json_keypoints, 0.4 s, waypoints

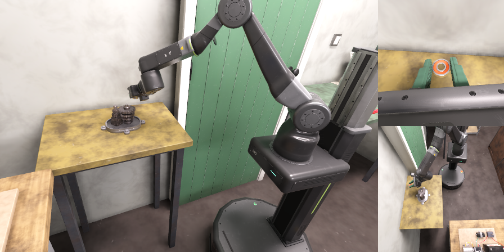R 629 -451 95, 25 -79 -56, -95 -30 1, 30. Base. Camera 697 499 508, -30 -80 -52, -95 30 9
{"arm": {"points": [599.1, -356.4, 162.3, 652.6, -443.4, 94.4, 604.7, -458.6, 94.8]}, "base": [0.0, 0.0, 0.000]}

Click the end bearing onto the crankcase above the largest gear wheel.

{"arm": {"points": [620.3, -281.6, 195.7, 678.9, -363.8, 127.7, 641.8, -380.4, 128.0]}}
